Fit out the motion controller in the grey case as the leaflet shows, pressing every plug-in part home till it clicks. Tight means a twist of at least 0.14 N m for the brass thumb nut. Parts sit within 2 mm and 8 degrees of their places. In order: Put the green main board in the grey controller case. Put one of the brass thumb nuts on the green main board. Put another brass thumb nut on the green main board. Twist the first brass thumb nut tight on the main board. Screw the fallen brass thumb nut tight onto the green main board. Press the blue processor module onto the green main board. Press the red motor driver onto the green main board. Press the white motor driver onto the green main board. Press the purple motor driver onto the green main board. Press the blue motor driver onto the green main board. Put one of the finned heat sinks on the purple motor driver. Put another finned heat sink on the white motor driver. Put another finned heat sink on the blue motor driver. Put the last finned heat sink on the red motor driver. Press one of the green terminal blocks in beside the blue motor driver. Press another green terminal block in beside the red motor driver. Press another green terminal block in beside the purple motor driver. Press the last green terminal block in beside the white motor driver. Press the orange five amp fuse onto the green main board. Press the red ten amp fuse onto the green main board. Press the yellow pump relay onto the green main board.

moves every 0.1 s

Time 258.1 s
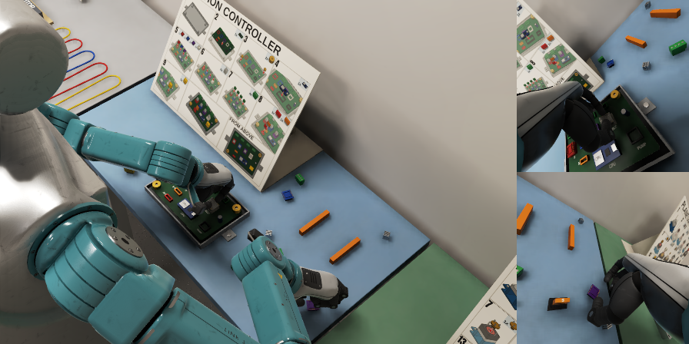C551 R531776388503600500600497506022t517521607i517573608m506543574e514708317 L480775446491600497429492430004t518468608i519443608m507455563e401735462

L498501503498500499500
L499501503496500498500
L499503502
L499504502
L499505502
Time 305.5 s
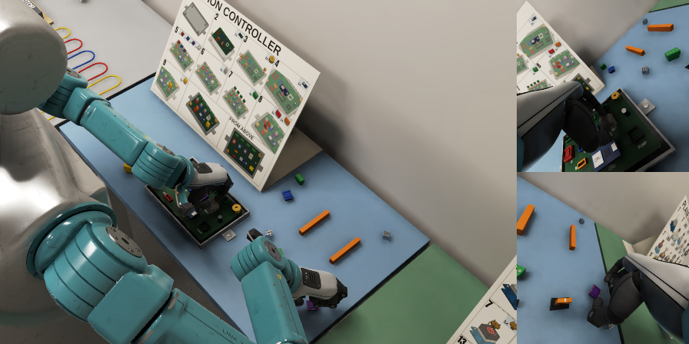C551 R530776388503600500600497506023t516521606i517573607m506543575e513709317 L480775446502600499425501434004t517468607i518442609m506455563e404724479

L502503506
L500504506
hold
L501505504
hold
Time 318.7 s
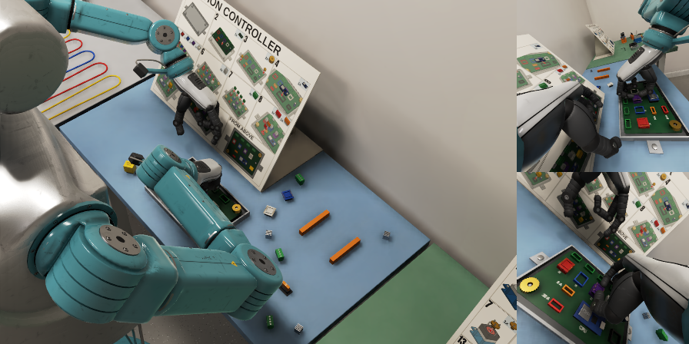C551 R475775451497600502574500567004t519532607i519558608m507546563e498724372 L470761482491591460408508539045t515494621i515412622m506457574e388695505

hold
hold
hold
R500502499 Lt500496495i500506492
R500505499 Lt501488485i501511485
R500508498 Lt501488486i501511487
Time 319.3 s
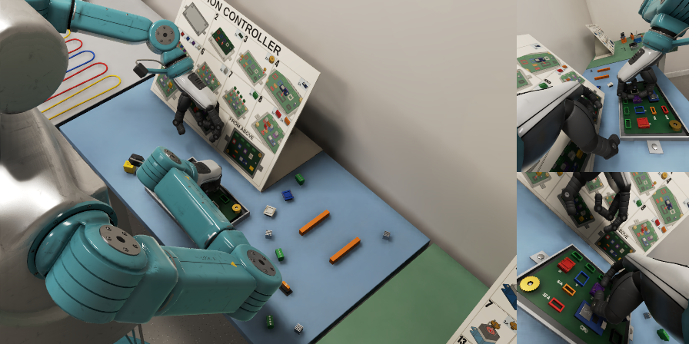C551 R475776451497600502574500567004t519532607i519558608m507546563e498725372 L470761482491591460408508539035t515489616i516420614m506457574e388695505

R499509498 Lt501491491i501505494
R499511498 Lt500501501i500500499
R499511498t499504498i500492496 Lt500499499i500502500
R500510497499500501500t499505498i500492497
R500509498 Lt501495497i501505499m500500498
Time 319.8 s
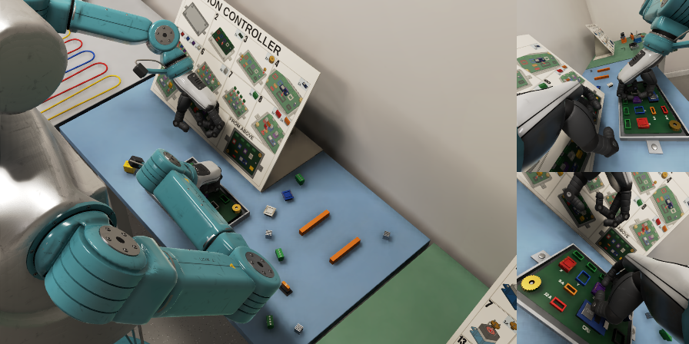C551 R474777451497600504574500567005t518533606i518559607m507546563e497725371 L470761482491591460408508539025t516481607i516426608m506457574e388695505

R501504498 Lt500499499i500501500m500500501
R501499499 Lt500499500i500502500m500500501
R501499499 L500500501t500497500i500504499m500500498
Lt500501500i500501500m500499500
Lt501501500i500498500m500500501
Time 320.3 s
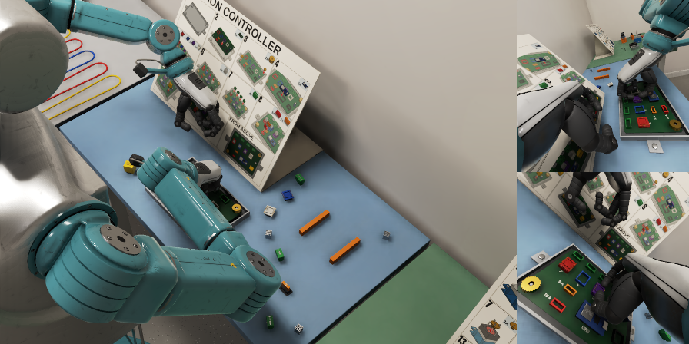C551 R474776451497600502574501567005t518533607i518559608m507546563e497725371 L470761482491591460408508539020t516478606i517430607m506457573e388695505

hold
hold
R501499499t500503498i501496498
R501498499t500500499i500499500
R501495499t500499500i500501500
R502491498t500498500i500502500e506495501
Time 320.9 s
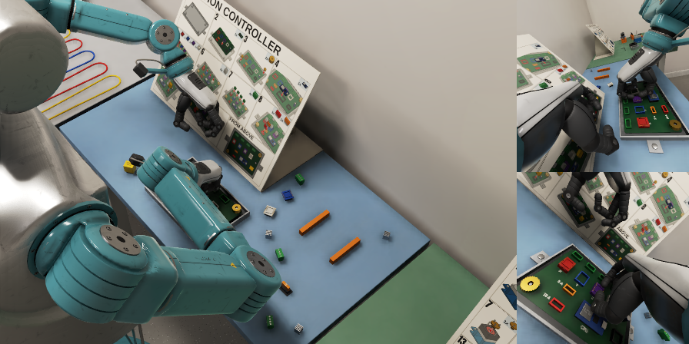C551 R475776451497600502574501567005t518532607i518559609m507546563e498725371 L470761482491591460408508539023t517479606i517427607m506457575e388695505

R508489495t499496500i499506499m500499502
R517489490t499491500i499510499m500498506
R530489482t498490500i498512500m500498507
R540489475t499493500m500499507
R548488470m500500505e530483460
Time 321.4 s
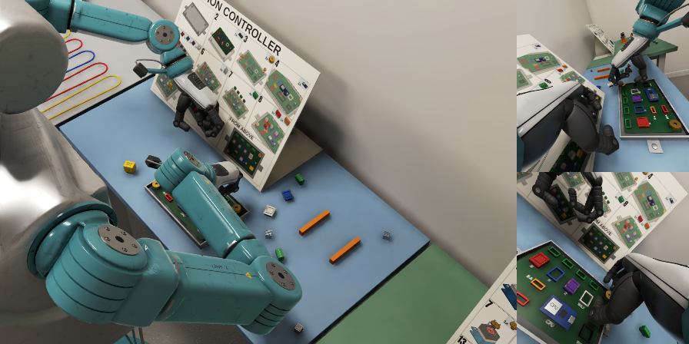C551 R486769444497600503574501567021t517521607i517572608m507543570e507721362 L470761482491591460408508539023t517479606i517427607m506457575e388695505

R552488468m500500504e530478456
R554488467e527475454
R553488467e522475455
R549488470e516476459
R543490474e511478465
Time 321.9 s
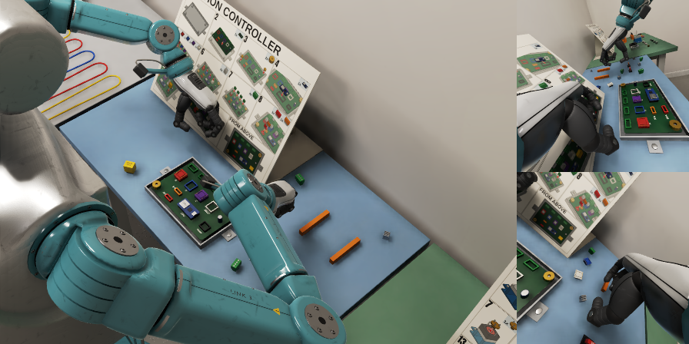C551 R513763427497600502574501567022t517521607i516573608m507543574e519709339 L470761482491591460408508539023t517479606i517427607m506457575e388695505

R531493481
R519495488
R508498495
hold
hold
R500500500
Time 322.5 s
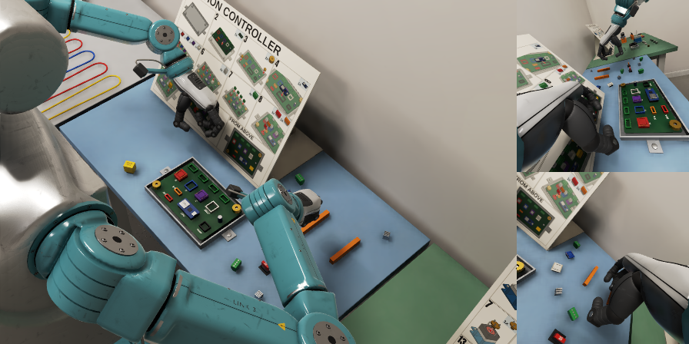C551 R522761421497600502574501567022t517521607i516573608m507543574e521704332 L470761482491591460408508539023t517479606i517427607m506457575e388695505

hold
R498500498500498499500 L502500497501498500500
R495500496500494499500 L506501491502496499500
R490501491499488499500 L513503480504493499500
R485501486498482498500 L522506467506489499500
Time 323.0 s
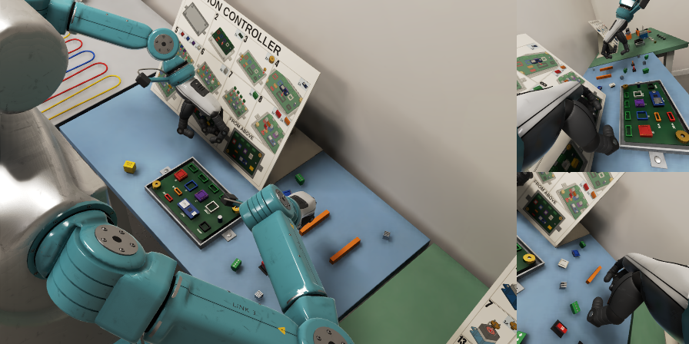C551 R519761419498600501565500576022t517521607i516573608m507543574e521703329 L474762477494593463406507532023t517479606i517427607m506457575e388695505

R484500487499481498500 L526506460507487499500
R490500491500487499500 L524505462506488499500
R494500495500493500500 L520504467505490499500
R496500497499495500500 L519505469505490499500e523502492
R497500498 L524505465506489500500e522521485
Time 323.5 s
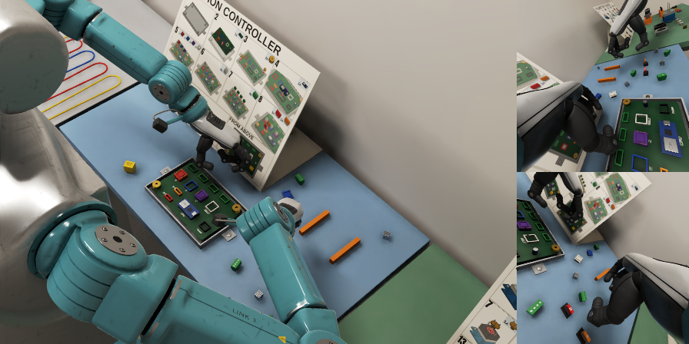C551 R515761415500600500550500587022t517521607i516573608m507543574e521700324 L486765458501596473401505514023t517479606i517427607m506457575e400690503

R499500499500499500500 L530506460508486500500e525534476
L537507459509484500500e534535467
L546507462510482500500e544530457
R500500500 L551508477510481501500e548520453
L549509506510480502500e541507460
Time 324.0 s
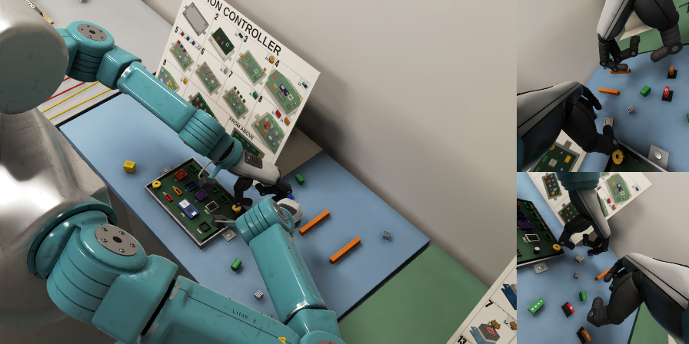C551 R515761415500600500549500587022t517521607i516573608m507543574e521700324 L508769442505599489401503486023t517479606i517427607m506457575e420705485

L541510530510482502500
L531512536508486502500
L519513528506490502500
L509513516
L503510508
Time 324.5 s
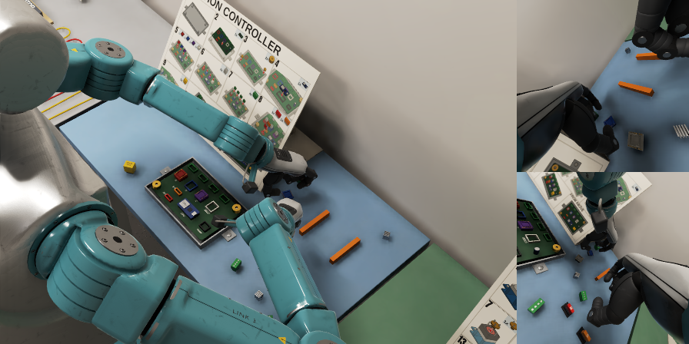C551 R515761415500600500550500587022t517521607i516573608m507543574e521700324 L520775455503600500405502468023t517479606i517427607m506457575e430705473

L501506504501499500500
hold
L500501500
hold
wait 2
L499502501t500496500i500504500
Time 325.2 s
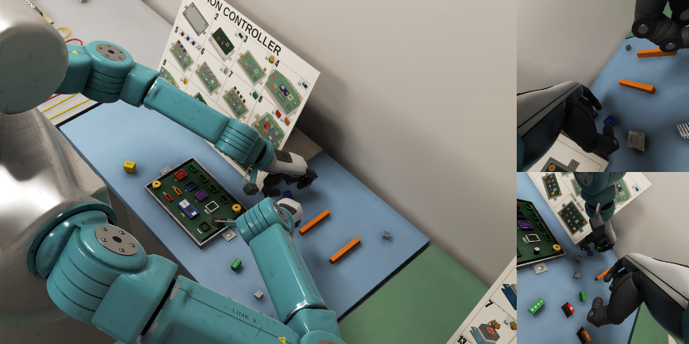C551 R515761415500600500550500587022t517521607i516573608m507543574e521700324 L520776455503600501405503468023t517479606i517427607m506457575e431706472

L499505502t500495500
L499507502500499500500i500504500
L499507501t500497500i500504500
L499506501i500504500
L499504501t500498500i500504500
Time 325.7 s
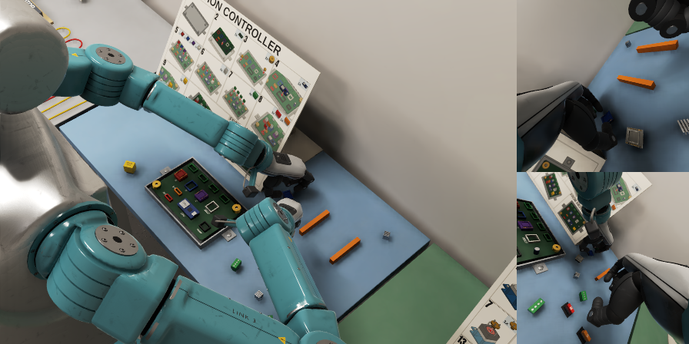C551 R515761415500600500550500587022t517521607i516573608m507543574e521700324 L520779456503600501406503467014t517474606i517433607m506457575e430707471

L500502500t500498500i500504500
Lt500497500i500504500
Lt501497500i501505500
Lt501497500i501505500
Lt500497500i500505500
